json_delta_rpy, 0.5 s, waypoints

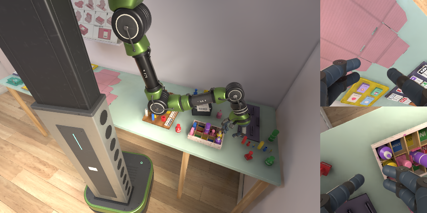R 52 -683 125, 5 9 -99, 50 86 10, 27, tips 0 -22 146, 12 21 146, -12 21 147. L 378 428 194, 17 22 -96, -28 94 17, 39, tips 0 29 145, 12 -27 146, -12 -27 146. Base. Camera -541 -443 792, 73 15 -67, 19 -98 -1

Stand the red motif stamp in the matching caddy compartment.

{"right": {"position": {"x": -48.6, "y": -108.9, "z": -44.0}, "rotation": {"roll": -0.9, "pitch": 0.4, "yaw": -4.4}, "thumb": {"thumb_x": 0.0, "thumb_y": 0.3, "thumb_z": 0.1}, "index": {"index_x": 0.0, "index_y": -0.3, "index_z": 0.3}, "middle": {"middle_x": 0.0, "middle_y": -0.1, "middle_z": -0.9}}, "left": {"thumb": {"thumb_x": 0.0, "thumb_y": 0.2, "thumb_z": 0.1}, "index": {"index_x": 0.0, "index_y": -0.3, "index_z": 0.1}, "middle": {"middle_x": 0.0, "middle_y": -0.3, "middle_z": 0.1}}, "base": {"forward": -0.5, "left": 0.0, "turn_left": 0.0}}
